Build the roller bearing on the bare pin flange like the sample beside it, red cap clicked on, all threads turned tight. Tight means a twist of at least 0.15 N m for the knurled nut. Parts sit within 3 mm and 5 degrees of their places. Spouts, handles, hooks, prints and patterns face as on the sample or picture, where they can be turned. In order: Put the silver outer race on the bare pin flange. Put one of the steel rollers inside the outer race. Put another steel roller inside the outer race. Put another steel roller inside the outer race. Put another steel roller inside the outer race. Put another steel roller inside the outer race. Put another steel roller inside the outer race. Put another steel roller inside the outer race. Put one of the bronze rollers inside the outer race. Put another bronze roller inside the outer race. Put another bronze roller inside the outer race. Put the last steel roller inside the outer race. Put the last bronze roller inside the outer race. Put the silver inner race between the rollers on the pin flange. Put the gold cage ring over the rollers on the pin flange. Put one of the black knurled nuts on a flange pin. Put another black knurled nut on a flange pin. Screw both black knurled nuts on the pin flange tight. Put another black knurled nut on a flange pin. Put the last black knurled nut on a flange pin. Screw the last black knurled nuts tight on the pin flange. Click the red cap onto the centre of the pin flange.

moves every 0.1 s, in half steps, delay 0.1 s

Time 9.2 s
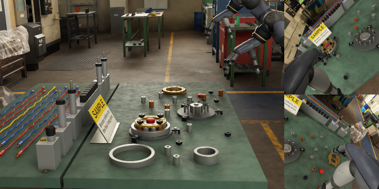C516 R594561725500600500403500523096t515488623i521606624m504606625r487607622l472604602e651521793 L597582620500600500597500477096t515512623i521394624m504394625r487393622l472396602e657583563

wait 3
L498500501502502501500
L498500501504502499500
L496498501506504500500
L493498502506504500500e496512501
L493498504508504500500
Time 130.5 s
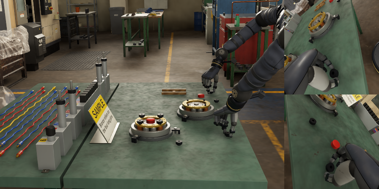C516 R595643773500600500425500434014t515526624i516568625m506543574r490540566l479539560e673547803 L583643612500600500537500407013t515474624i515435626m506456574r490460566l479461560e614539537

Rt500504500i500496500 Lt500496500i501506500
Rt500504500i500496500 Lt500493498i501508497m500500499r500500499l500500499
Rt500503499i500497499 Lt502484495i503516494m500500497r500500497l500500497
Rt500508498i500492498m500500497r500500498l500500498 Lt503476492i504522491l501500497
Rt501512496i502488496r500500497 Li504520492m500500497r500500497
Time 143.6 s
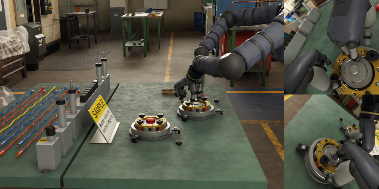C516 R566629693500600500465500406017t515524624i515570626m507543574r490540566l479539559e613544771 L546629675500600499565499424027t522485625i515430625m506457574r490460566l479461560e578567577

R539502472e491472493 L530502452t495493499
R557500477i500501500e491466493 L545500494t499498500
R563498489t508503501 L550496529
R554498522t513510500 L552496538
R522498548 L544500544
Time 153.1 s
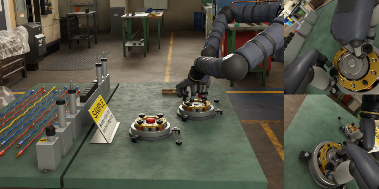C516 R572629691500600500450500414008t513530624i515563625m507543569r490540561l479540554e615540774 L550629674499600500554500416008t518470624i516438625m506456569r490460561l479460555e578567575

R502500501500558500500t506534485m500500497r500501497l500500498 L504500501499558498500t501466484m500500497r500500497l500500498
R499500502500564500500 L504500501499564498500
R498498501501564502500t511533485i506467483m500500497r500501498l500501498 L504500501501564498500t497467485m500500497r500499498l500499498
R499498504501546502500 L506498502502546499500
R499498504499520502500t515534485i505469484m500501498r499501499 L508498502500520500500t493468486i507534483m500500497r499499498
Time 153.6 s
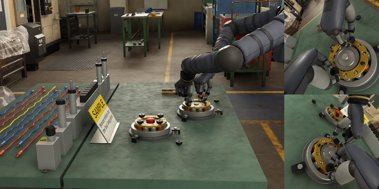C516 R572629691500600500413500450006t506531623i517561625m507543565r490541557l478541552e622559776 L549629674500600500506500400007t524468624i515437625m506456565r491460558l479460552e574561577

Rt517534485r499501499l500501499
Lt491468485m500499498r500499499l500499499
Rt516531488i503472487m500501499r500501499 Lt496471488i506532485m500499499
R501496504t508515496i501487495 Lt495486496i503515495m500499500
R501494504t499500500i499500500m500499500r500500501l500499501 L508496500t500501500i500499500m500501501r500501500l500501501
Rt499498500i499502500m500499501r500499501 L508494500t500502500i500498500
Rt500497500i500502500 L506492502t500503500i500497500
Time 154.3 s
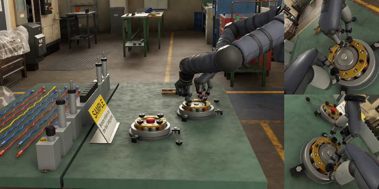C516 R571629691499600500412499452009t506529623i517564625m507544563r490542557l478541552e622560776 L550629674499600500504500400010t524470624i515434626m507456563r490459557l478459552e574561577

R502498501501476498500t500496500i500503500 L504484501t500503500i500497500
R502500501501440498500t503494500i499505500m500500504r500500502l501500502e480436503 L500474500t497505500i500496500m500500504r500500503l501500502
R502500501501426498500t506495501i498506500m500500506l500500503 L498472499t494504500i500497500m500500506r500501504l501502503
R500498500500436500500t507497501i498505500m500500506r500499506l501499503 L501482498t493503501m500500508r500500506l501501505
R499498498500450500500t506499501i499501500m499500506r500499504l501497504 L501494498m500500506r500500505
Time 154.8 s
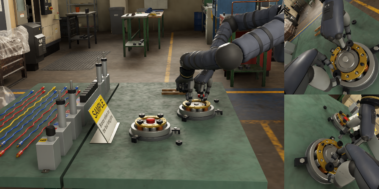C516 R572629692500600501443501418019t511523624i516571625m507544569r490541560l478541554e617544775 L550623674499600499503499400017t519476624i515430626m507457569r491460561l479461555e574559576

R498498499500458500500i499499500r500500502l501498503 Lt497501500m500500505l500500503
R498498501499460502500t502501500m500500503r500500502l501499503e499508498 Lt498500500m500500502r500500502
R500500500498462499500m500500502r500500502 Lm500500502r500500502l500500502
R504500501498476499500i500499500
R502498501500490500500r500500502l500500501
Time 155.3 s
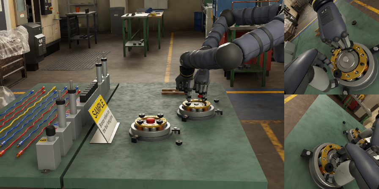C516 R572629691500600500473500404018t514524624i515571625m506543574r490540564l479539558e615544774 L550623674500600499503499400018t515476625i515430626m507457574r491460565l479461559e574559576

hold
hold
R500504500t501504500i500496500r500500501
Rt501505500i500495500
Ri500495500
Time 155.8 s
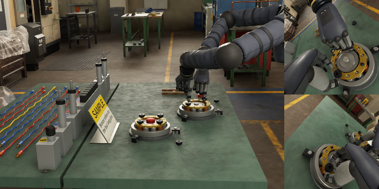C516 R572629692500600501475501403014t515527624i515568625m506543574r490540566l479538559e615545774 L550623674499600499503499400018t515476625i515430626m507457574r491460566l479461559e574559576

Rt500504500i500495500
Rt500501500i500498500
Rt501513497i502486496m500500499r500500498l500501499
Rt503526490i504474489m500500497r500500497l501501498
R500502500500504500500t504535484i506466483l501500497
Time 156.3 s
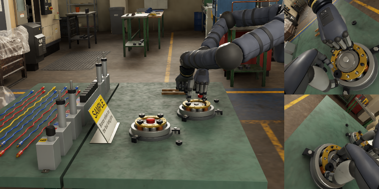C516 R572629691500600501475501403010t515529624i515564625m506543573r490540565l479539558e615545774 L550623674499600499503499400018t515476625i515430626m507457574r491460566l479461559e574559576

R500500500500520500500i506467484m500500497r500500497l501501497e499484502
R502500501500538500500t505535485i506467484m500500497r500500497e501480504
R504500499500546500500t506532486i506468485m500500497r500500497l500500498e515514515
R507500498498552499500t508532486i505467484m500500497r500500497l500500498e531556523
R507500498498556499500m500500497l500500498
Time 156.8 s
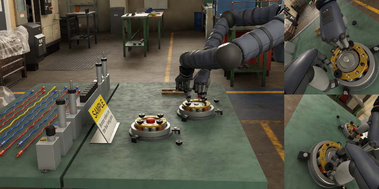C516 R571629692500600500444500417006t508532623i516562625m506544568r490540560l479540554e618548776 L550623674500600499503499400018t515476625i515430626m507457574r491460566l479461559e574559576

R504500499500560500500t513533486m500500497r500501497l500501498
R504500499500560500500
R504498499500540500500t517532486m500500497l500501498
Rt519531486r499501498
Rt514529487m500501498l500501499
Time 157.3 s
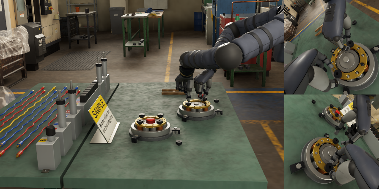C516 R571629692500600500417500444003t504535622i517561625m506544564r490541557l478541551e623560777 L550623674500600499503499400018t515476625i515430626m507457574r491460566l479461559e574559576

hold
Rt514527489r500501500 L501498496500498500500t500504500i500497500
R506496500t514516495i502479491m500500502r500500501l500499501 L497492474500486500500t500507500i500494500
R506494500t512496502i499499499m500499507r500499506l500499503 L492486448500472500500i500494500
Rt510482504i498514501m500499509l501497506 L487488421502466501500
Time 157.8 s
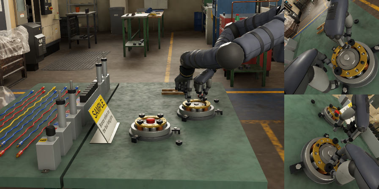C516 R571629692500600500417500444002t503536621i517562625m506544565r490541558l478541552e623560777 L548622668500600499514499401026t515482625i515425626m507457574r491460566l479461559e577557571

Rt511480503i498516500r500499504l501498507 L484494404500464500500
Rt511481502i498516501m500500505r500500502 L481496399500464500500
Rt505492500i499506500r500500502 L477498398500464500500e552468436
Rt502499500i500500501r500500502 L475500399500466500500
Ri500498500r500500502 L476500402500466500500
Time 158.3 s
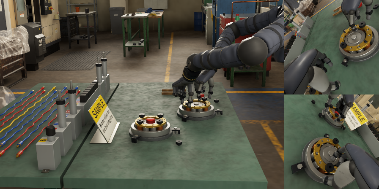C516 R572629691500600500417500445031t516515624i515578626m506543574r490541564l479539559e623560777 L542621641500600500547500411028t515483625i515424626m507457574r491460566l479461559e591550552

R500498500t499502500r500500502 L478500400500464500500
R502492501 L479498398500464500500
R502478501 L477500398498466499500
R503464505r500500501 L476504400498466499500
R517468528500498500500 L478512402500464500500
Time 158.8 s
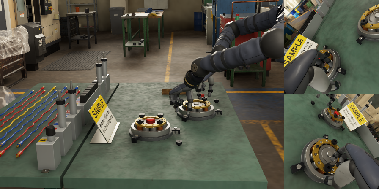C516 R572624692500600500417500445028t515517624i515577626m506543574r490540566l479539559e623557778 L536621612500600500573500432028t515483625i515424626m507457574r491460566l479461559e604543542

R534480557500494500500 L479526405499464502500
R548490580500492500500e569468563 L482548418498466501500
R555496592500494500500e583464565 L486566438498466499500
R556506595500494500500 L491564464500464500500
R553516590500492500500 L498548487499468502500
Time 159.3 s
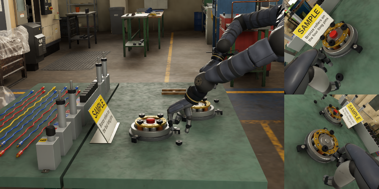C516 R586622716499600500420500439028t515517624i515577626m506543574r490540566l479539559e643550794 L532636593500600500593500463028t515483625i515424626m507457574r491460566l479461559e607543541

R549536583500492500500 L499524498499480502500
R542556572501492498500
R528568547501494498500 L499500502
R512566522500494500500
R504542507
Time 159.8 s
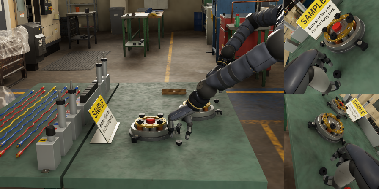C516 R594636729500600500424500435028t515517624i515577626m506543574r490540566l479539559e657551800 L532638593499600500595500469028t515483625i515424626m507457574r491460566l479461559e606545541

hold
hold
R502500501
hold
R500500500
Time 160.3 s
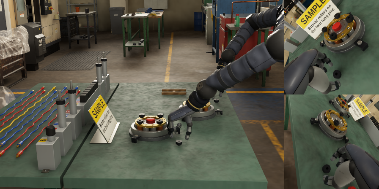C516 R594638729500600500425500434028t515517624i515577626m506543574r490540566l479539559e657551799 L532638593500600500595500469028t515483625i515424626m507457574r491460566l479461559e606545541

R498506499t500505500i500494500 L498506499t500493500i500505500
R500516500 L498516499
R500522500i500494500 L500524500i500505500
R498520499t500504500i500494500 L500522500t500495500i500506500
R500514500t500504500i500494500 L500514500t500495500i500506500
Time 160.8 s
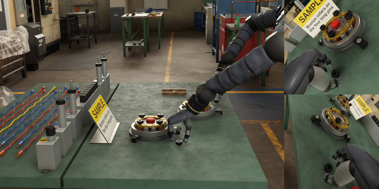C516 R594642729500600500425500434020t515522624i515570626m506543574r490540566l479539559e656554799 L532642593500600500595500469018t515476625i515429626m507457574r491460566l479461559e605547542

R500506500t500504500i500494500 L500506500t500495500i500506500
R500502500t500504500i501494500 L500502500t500495500i500506500
Rt500504500i501494500 Lt499495500i500506500
Rt500504500i501493500 Lt500499499i500502499
Rt500503499i500495498 Lt500491497i501510497m500500499r500500499l500500499
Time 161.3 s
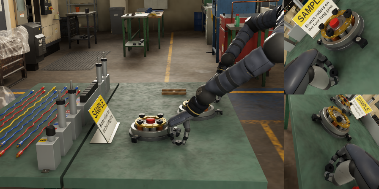C516 R594643729500600500425500434012t515526625i516563626m506543574r490540566l479539559e656555798 L531643593500600500595500469010t515472625i515435626m507457574r491460566l479461559e604548543

Rt501512497i502488496m500500498r500500498l500501499 Lt502482494i503517494m500500497r500500497l500500497
Rt502521493i503481492m500500497r500500497l501500497 Lt503476492i504522492l501500497
Rt503524492i504479491 Lm500500497r500500497
Ri504478491m500500497r500500497l501501497 Li503522492m500500497r500500497l501499498
R500492500m500500497r500500497l501501497e494490500 L502494501m500500497l501500498
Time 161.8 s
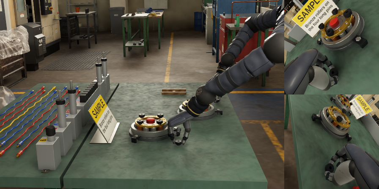C516 R594643729500600500425500434009t515528624i518561625m507543571r490540563l479539556e656555798 L531643593500600500595500469008t515470624i516437625m507456570r491460562l479461556e604548543

R500482500i501478491m500500497 L502482501m500500497r500500497l500500498
R499460498500492500500m500500497r500500497l500500498 L502464501m500500497r499500497l500500498
R495430495500480500500 L503442505
R478418481500472500500t506522493i504479492m500500497r500501497l500500498 L510432524m500500497r500499498l500499498
R455426462501470498500 L525434553
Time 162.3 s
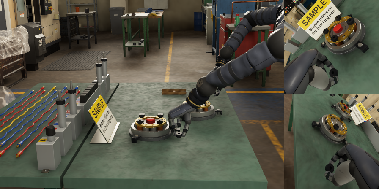C516 R591627726499600500436500423010t516528624i516561625m507544566r490541558l479540553e652542799 L534629596499600500595501469008t515470624i515437625m507456566r490460558l479460553e608543540

R435448444501470498500t504523493m500500497r500501498l500501498 L534448576m500500497l500499498
R420470436501470498500 L541470589m500499498r499499499
R415486432500470500500 L545488596e468518518
R416496430500470500500t502522493i503478491m500501499r500501499l500501499 L547498599e456530529
R418502429500470500500 L546498600t502478492m500499499r500498499l500499500
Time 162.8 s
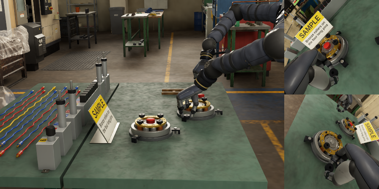C516 R571622710500600501458501409009t516528624i517561626m507544564r490542557l478541551e626538785 L544623619499600500595501469009t515470624i515437625m507455563r490459557l478459551e602546544

R418502429499470502500 L549500599
R425510435499470502500 L547500599
R435520444500470500500e444548420 L547502599
R455520462500476500500e462534437 L549502599
R480510484499488502500e487514473 L549500599
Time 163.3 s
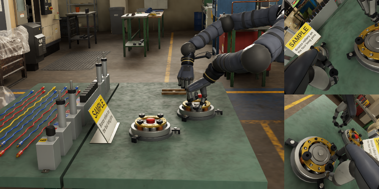C516 R552625693501600501485501401010t515528624i518561626m507545563r490542556l478542551e610550765 L558624649500600500595500469009t515470624i515437625m507455562r490457556l478458551e588561559

L549500599
Rt505522493r499501499 L549502599e457554600
L542506587e466544592
L530510563e480532571
L517510534
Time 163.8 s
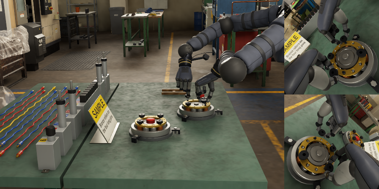C516 R552625694500600500485500401010t517528624i518561626m507545563r490543556l478542550e610551764 L569625671500600500595500469009t515469624i515437625m507455562r490457556l478458551e578574583

L507504512
hold
hold
L500500500
R500502500 L502502501
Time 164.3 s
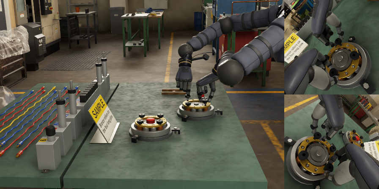C516 R552625693500600501485501401010t517528624i518561626m507545563r490543556l478542550e610551764 L569626672500600500595500469009t515469624i515437625m507455562r490457556l478458551e577575584

R499508498 L502506501
R499512496 L502510501
R499512498 L502512501
R500510500500516500500 L502510501500514500500
R498504499500542500500e504468516 L500504500500540500500
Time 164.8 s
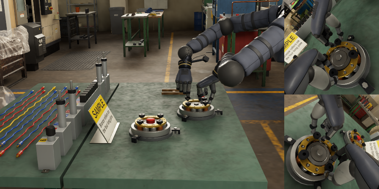C516 R551628693500600501480501402010t517528624i518561625m507545563r490543556l478542550e610552764 L570628672499600500594500465009t515470624i515437625m507455562r490457556l478458551e578576584

R498504501500558500500e493434509 L500504500500558500500
R499504502500554500500 L500504500501554498500
R500504500500540500500 L500502500501540498500
R500504500500530500500t505523492 L500502500501530498500
R499502502500528500500e482444468 L499502502501528498500
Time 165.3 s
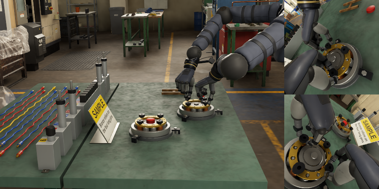C516 R551628693500600501442500419010t517528624i518561625m507545563r490543556l478542550e607535763 L570628672499600500571500430009t515470624i515437625m507455562r490457556l478458551e578567575

R500504500500528500500e487460473 L500502500500528500500
R502504499500526500500 L500502500500528500500
R502504501500524500500 L499504502501526498500
R500502500500518500500 L499504502501516498500
hold
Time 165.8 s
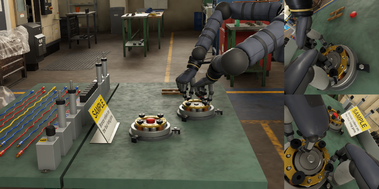C516 R551628693500600501425500434010t517528624i518561625m507545563r490543556l478542550e607533762 L570628672500600500553500415009t515470624i515437625m507455562r490457556l478458551e578563572

L500502500
hold
Rt504517495i501483494 Lt502483495i503516494
R500504500t501506499i499494499 L500506500t501494499i501506499
R500506500t500499500i500501500 Lt500501500i500499500
Rt500498500i500502500 L500506500498500499500t500502500i500498500
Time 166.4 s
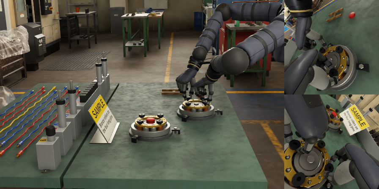C516 R551628693500600501425500434012t517526624i518562626m507545563r490543556l478542550e607533762 L570628672500600500553500415012t515472624i515436626m507455562r490457556l478458551e578563572

Rt500497500i501503500 Lt500503500i500497500
Rt501496500i501504500 Lt500504500i500496500
R500500500500498500500t499496500i499506500m500499505r500498504l500499504 L502500501500498500500t500504500i500495500m500501505r500501502l501502502
R502498499500486500500t499499500i498505500m500500506r500499504l500499503e495480488 L502498501500488500500t500502500i500497500m500502507r500502506l500501503
R502498499500474500500t498501500i497503500m500500507r500498507l501498506e491472481 L500498500500476500500m499501508r500501504l501502506e500514508
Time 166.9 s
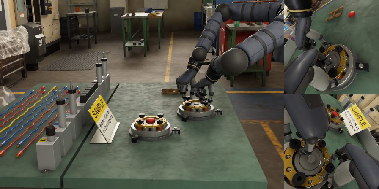C516 R552629693500600501428500431019t517522624i517569626m507544567r490541559l478541553e606532761 L570629672500600499556499417018t515476624i515430625m507456566r490458558l478460553e578564573

R498498501500472500500m500500506l500499502 L500498500502470501500m499501507r500501503l500501504
R496500499500472500500m500499505r500500504l501498503 L499500502501470502500m500500502r500500502
R502502501500470500500r500500502l501499503 L502502501499470502500m500500502l500500502
R501500502500468500500r500500502 L499498502500472500500m500500502r500500502
R499500502500454500500r500500502e523592521 L500500500500482500500r500500502
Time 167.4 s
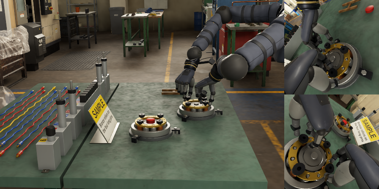C516 R551629693500600501450501413018t515523624i515570626m507543574r490541564l479539558e608540764 L570629672500600500577500436018t515476624i515430625m506457572r490459563l478461558e579570576

R500500500500438500500r500500502l500500501e518600503 Lr500500502l501500502
R501502502500442500500 Lr500500502
R501500498500466500500 L500500500498500499500
Lr500501501
Lr500501501
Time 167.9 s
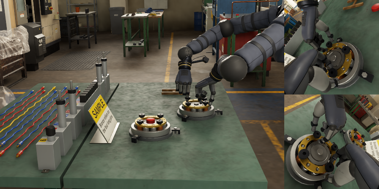C516 R551629693500600501485501401018t515523624i515570626m507543574r490541566l478538559e610555763 L570629672500600500579500439017t515476624i515430625m506457574r490459565l479461560e578570577

hold
R510500494 L504500495
R532502476 L513504485
R543502479 L524504488
R533500522 L535502514
